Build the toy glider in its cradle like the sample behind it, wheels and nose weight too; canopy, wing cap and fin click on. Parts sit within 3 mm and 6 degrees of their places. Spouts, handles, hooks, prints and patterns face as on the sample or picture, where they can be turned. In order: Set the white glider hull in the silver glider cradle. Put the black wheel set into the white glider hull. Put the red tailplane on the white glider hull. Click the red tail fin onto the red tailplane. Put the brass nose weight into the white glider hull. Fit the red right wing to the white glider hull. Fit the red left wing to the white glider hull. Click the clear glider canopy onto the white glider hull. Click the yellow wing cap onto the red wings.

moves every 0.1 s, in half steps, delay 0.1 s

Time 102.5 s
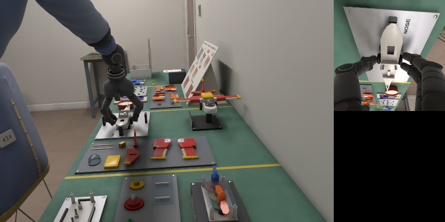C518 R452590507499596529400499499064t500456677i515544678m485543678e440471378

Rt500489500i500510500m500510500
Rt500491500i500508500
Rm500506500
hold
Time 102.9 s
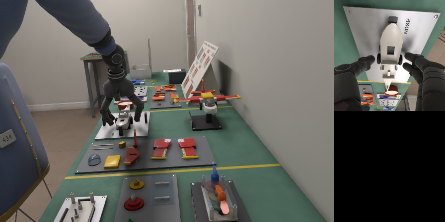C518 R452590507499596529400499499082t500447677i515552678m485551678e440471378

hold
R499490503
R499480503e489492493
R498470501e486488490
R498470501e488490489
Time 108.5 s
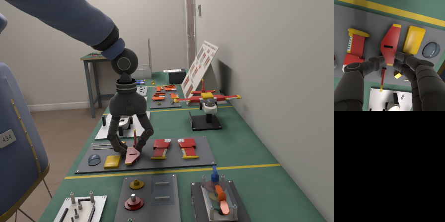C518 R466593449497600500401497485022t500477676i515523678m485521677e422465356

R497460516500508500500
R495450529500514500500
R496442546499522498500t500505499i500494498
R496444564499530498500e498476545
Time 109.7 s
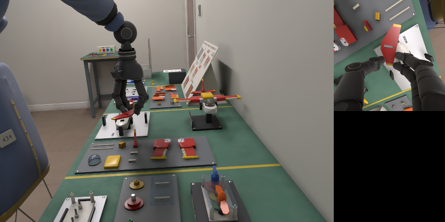C518 R463576496498600502421497561022t500478676i515523678m485521677e432460391

R490498602502550499500e536520577
R490500604502550499500e532520578
R492502604503550501500e531522580
R491504602503550501500e528524579
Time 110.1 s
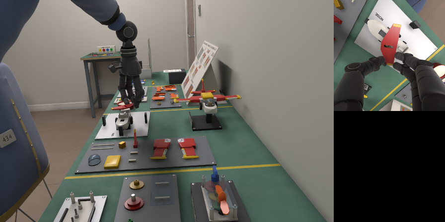C518 R462576516499600503445497584022t500477676i515523678m485521677e437463405

R490506598502550499500e526528580
R491510589502544499500e524530574
R492514578503536501500e521528563
R496516558502528499500
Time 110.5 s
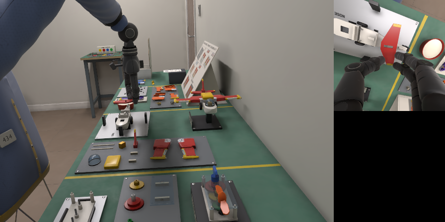C518 R460578538499600504480496598022t500477676i515523678m485521677e443469426

R496516539502520499500
R495512523502512499500
R496508508t500506498i500492497
R498502501502500499500t500505499i500493498m500498500
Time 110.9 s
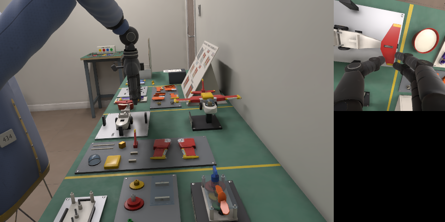C518 R460581543500600504490496599022t500477676i515523678m485521677e445472431

hold
Rm500498499
Rt500506498i500494498
hold
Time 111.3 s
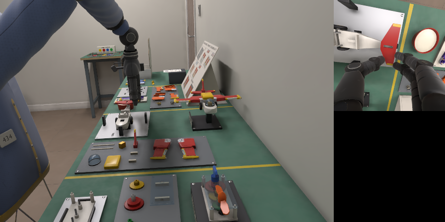C518 R460582543500600505490495599022t500477677i515523678m485521678e446472431

hold
hold
R499502503
R501506502502500499500
R501506502
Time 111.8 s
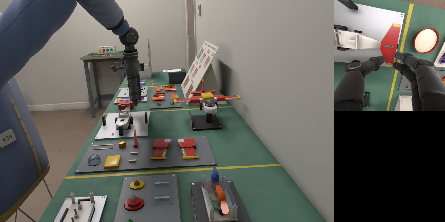C518 R460582543500600505490495599022t500477677i515523678m485521677e446473431

R500506500
R500506500
R501506502
R499506503
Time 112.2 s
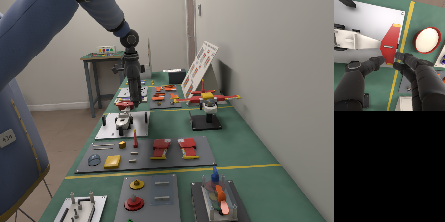C518 R461584543500600506490494599022t500477676i515523678m485521677e447474430

R498506501
R498506501
R498506501
hold
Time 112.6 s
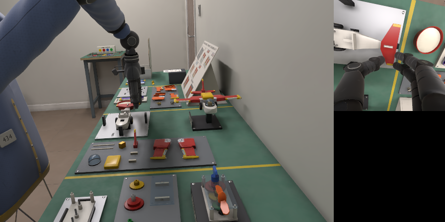C518 R461585543500600506490494599022t500477676i515523678m485521677e448475430

hold
hold
Rt500503499i500497499m500499500
Rt500501500i500499500m500499500
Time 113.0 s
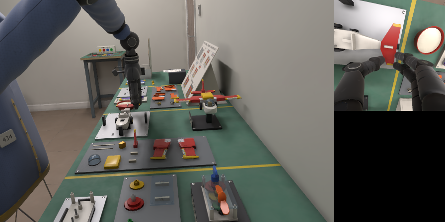C518 R461586543500600506490494599022t500477676i515523678m485521677e448475430

Rt500498500i500501500m500502500
Rt500497500i500503500m500503500
Rt500496500i500504500m500504500
Rt500492500i500508500m500508500
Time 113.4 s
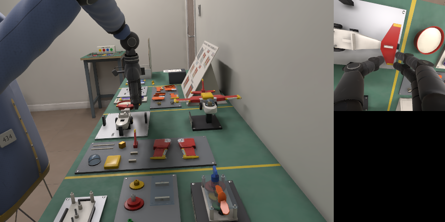C518 R461586543500600506490494599026t500475677i515525678m485522678e448475430

Rt500491500i500508500m500510500
Rt500493500
hold
hold
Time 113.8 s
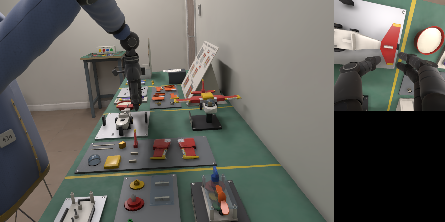C518 R461586543500600506490494599045t500466677i515533678m485533678e448475430

R498494501
R498484501
R498474501
R498468501
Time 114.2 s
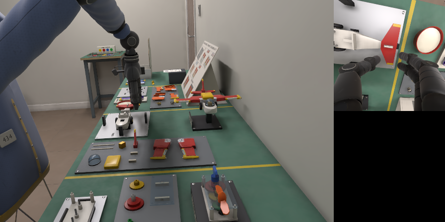C518 R461585543500600506490494599046t500465677i515534678m485533678e447474430

R498474501e489486497
hold
hold
hold
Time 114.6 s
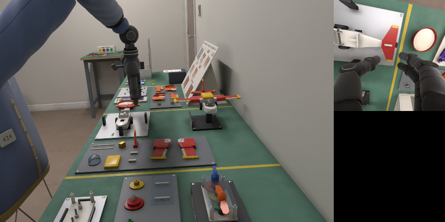C518 R461580543500600506490494599046t500465677i515534678m485533678e445472430

R499498503
R499496496503496497500t500509500i500491500m500492501
R499494484508492493500t500512500i500487500m500489501
R499490466510484486500t500512500i500487500m500488500
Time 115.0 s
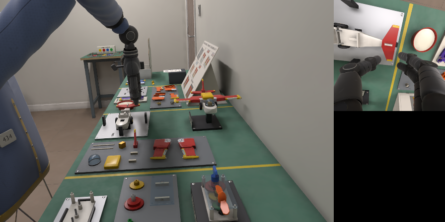C518 R461580543501600508488492599038t500469677i515530678m485530678e445472429

R501486453513476481500t500502499i500498499m500498499
R501484441515470474500t500505499i500496499m500495499e485482397
R503484425513464468500t500501500i500499500m500499500e477478385
R502484415508458466500t500505499i500495499m500496499e471478385
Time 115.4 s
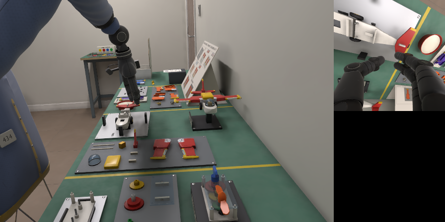C518 R462577532515597519468487594022t500477676i515522678m485522678e444469412

R504486410499456466500t500506498i500494498m500495498e467480393
R505490408492454469500t500501500i500498500m500497500e464484404
R507492405485452473500t500500501m500500501e462486409
R508496403480452479500t500498501m500500501e462494411
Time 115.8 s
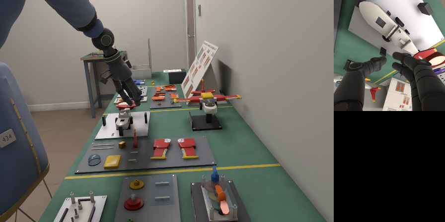C518 R463575512531592526436500577014t500481675i515517677m485518677e436464388

R509498400478452484500t500501500i500499500e466502410
R509500400479450492500t500499500i500500501e474516401
R510504402481448500500e479530393
R513508405490448508500i500501500e484548381
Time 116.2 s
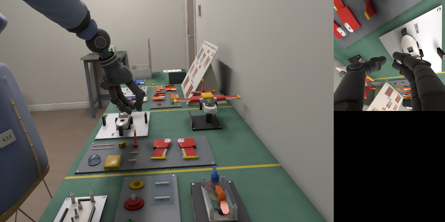C518 R465575487529593524411516542016t500480676i515518678m485518678e427466362

R512510410499448515500e486564374
R510512417504452520500
R508514430511458522500
R509512444514466518500
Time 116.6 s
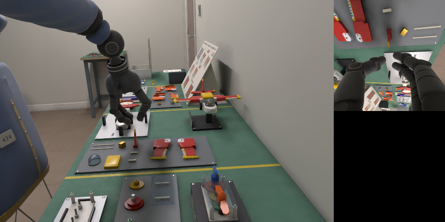C518 R467578470509594533401506512016t500480676i515519678m485518678e424477342

R505510458515474514500
R502506474509482510500
R500504487506490504500
hold
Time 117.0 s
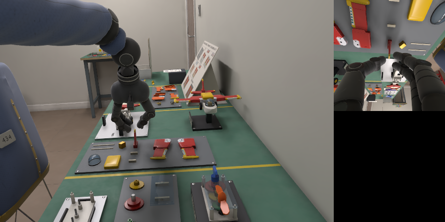C518 R468580462494590542400496494016t500480676i515519678m485518678e423491326

R498500501501500502500
Re497498499
hold
R499496503
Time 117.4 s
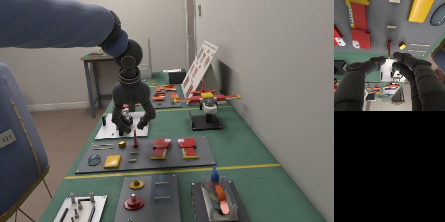C518 R468580462493590543400495494016t500480676i515519678m485518678e423491326

hold
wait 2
R499508503
R498518501
R498528501497500499500
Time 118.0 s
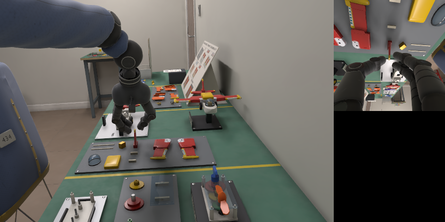C518 R468582462493590543400495494016t500480676i515519678m485518678e423491326

R496532501
R497530503
R496526501500502500500
R498520501
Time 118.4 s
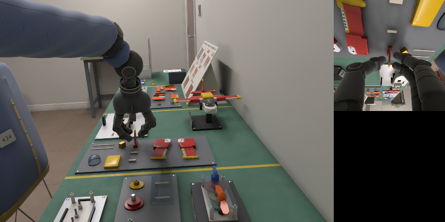C518 R468589462493591542400495494016t500480676i515519678m485518678e426494326

R498512501
R499504503
R499500503
hold
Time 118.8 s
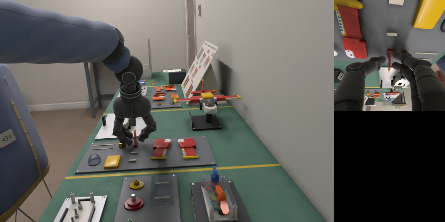C518 R468591462494591542400495495016t500480676i515519678m485518678e427495326

hold
Rt500504500i500496500m500496500
hold
Ri500496500m500496500
Rt500504500i500495500m500496500
Rm500496500
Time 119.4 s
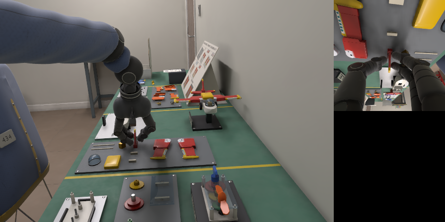C518 R468591462494591542400496495009t500483676i515515678m485514678e427495326

Rt500504500i500495500m500496500
Rt500504500i500495500m500496500
Rt500499500i500499500m500501500
Rt500504498i500496498m500497498
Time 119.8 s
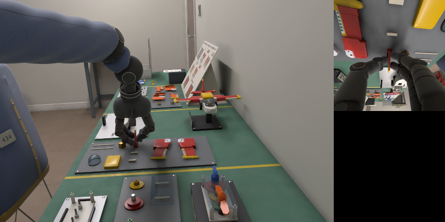C518 R468591462494591542400496495003t500486677i515511679m485511678e427495326

Rt500510495i500492496m500493496
Rt500514494i500489495m500489496
hold
hold
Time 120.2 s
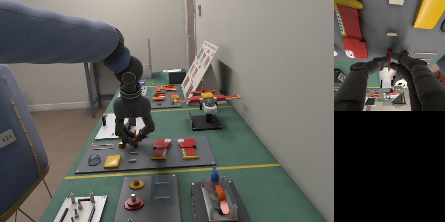C518 R468591462494591542400495495000t500488676i515511678m485510677e427495326

hold
R498490507
R496480514e496490506
R493472530e502482518
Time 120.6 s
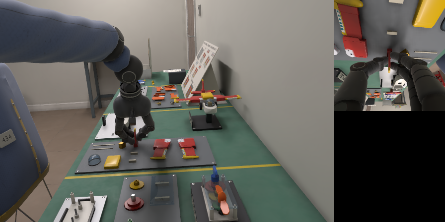C518 R468590462494591542400495495000t500488676i515510678m485510678e427495326

R487466549e510478530
R483462569e519472546
R480460587e528470560
R477460602500502500500e535470575
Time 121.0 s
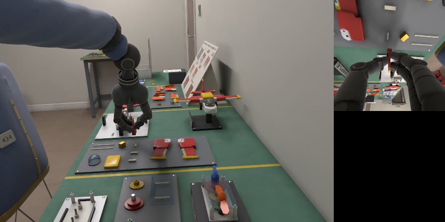C518 R465583474494591542400496495000t500488676i515510678m485510678e429489334

R474464612e536470585
R472470614e536472589
R472474614e537478593
R475480616500502500500e536482598
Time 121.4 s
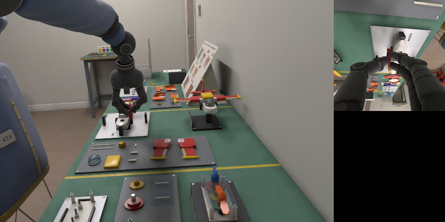C518 R460575501494591541400495496000t500488676i515510678m485510678e439480358

R473488616e536486602
R473494616e533490601
R474498614e529494600
R476502600502502499500e524498591
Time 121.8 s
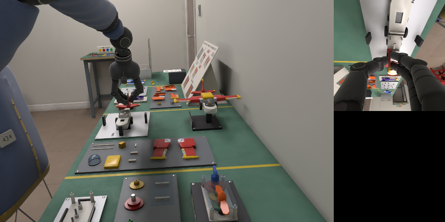C518 R455574526494591540400495496000t500488676i515510678m485510678e445476382

R479502585e518500574
R486504559e513504553
R490504541e511506534
R494504521e509506516
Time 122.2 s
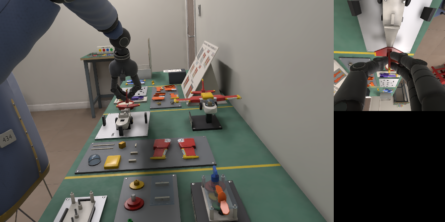C518 R452575540495591541400495497000t500488676i515510678m485510678e448476396

hold
hold
hold
hold
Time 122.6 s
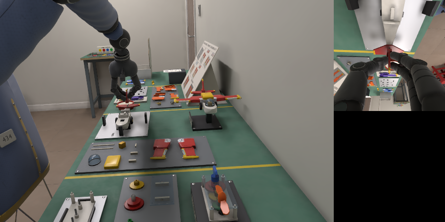C518 R452576540495591541400495497000t500488676i515510678m485510678e449476396

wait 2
R499504504499498504500
R499508504500498506500
R499510504
R499506503
